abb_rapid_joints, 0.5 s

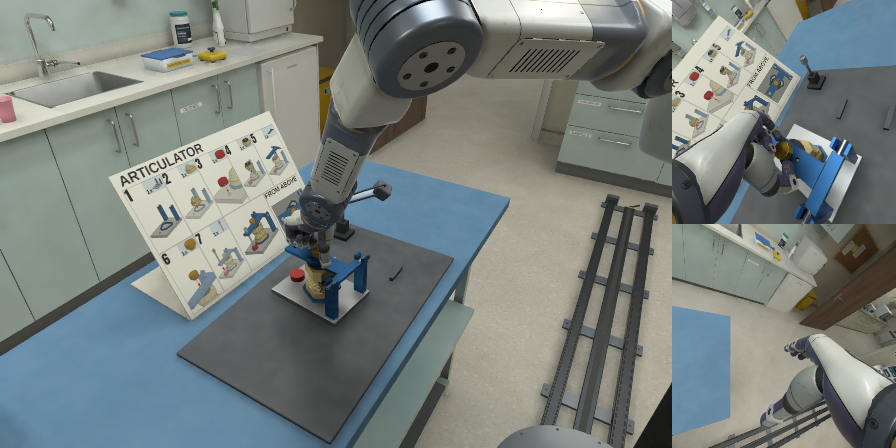R joints 106 15 -74 86 -111 99 -114, 583 2 538, 0 0 -100, 100 0 0, 96, tips 15 -12 123, 21 106 124, 4 106 125, -13 107 122, -28 104 102. L joints 21 101 -75 102 -42 -2 134, 351 557 102, 0 0 -100, -100 1 0, 20, tips 17 -23 107, 17 -71 108, 6 -44 74, -10 -40 66, -21 -39 60. Torso joints 873. Base. Camera -317 792 630, 78 -32 -54, -38 -92 0
T_ROB_R: MoveAbsJ [106.3,15.3,-73.6,86.2,-110.9,98.7,-113.7], vmax, fine, tool0;
T_ROB_R: g_MoveTo 96.0;
T_ROB_R: Set_thumb [14.9,-12.0,123.1];
T_ROB_R: Set_index [21.1,105.6,124.2];
T_ROB_R: Set_middle [3.9,106.3,125.3];
T_ROB_R: Set_ring [-12.6,106.7,121.6];
T_ROB_R: Set_little [-28.1,104.4,102.2];
T_ROB_L: MoveAbsJ [20.7,100.8,-74.7,102.1,-41.6,-1.7,134.0], vmax, fine, tool0;
T_ROB_L: g_MoveTo 19.8;
T_ROB_L: Set_thumb [16.7,-22.7,106.5];
T_ROB_L: Set_index [16.9,-71.4,107.8];
T_ROB_L: Set_middle [6.3,-43.6,74.2];
T_ROB_L: Set_ring [-9.7,-40.3,65.7];
T_ROB_L: Set_little [-21.0,-38.8,59.7];
Set_torso [873.5];
Set_base [0.0,0.0,0.0];

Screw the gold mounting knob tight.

T_ROB_R: MoveAbsJ [106.1,15.4,-73.7,86.5,-111.0,98.6,-113.5], vmax, fine, tool0;
T_ROB_L: MoveAbsJ [-4.3,102.9,-55.1,104.7,-33.1,-11.3,136.8], vmax, fine, tool0;
T_ROB_L: Set_thumb [16.9,-22.4,106.7];
T_ROB_L: Set_index [16.6,-71.6,107.0];
T_ROB_L: Set_middle [6.3,-43.6,74.3];
T_ROB_L: Set_ring [-9.7,-40.4,65.9];
T_ROB_L: Set_little [-20.7,-38.7,59.6];
Set_torso [875.9];
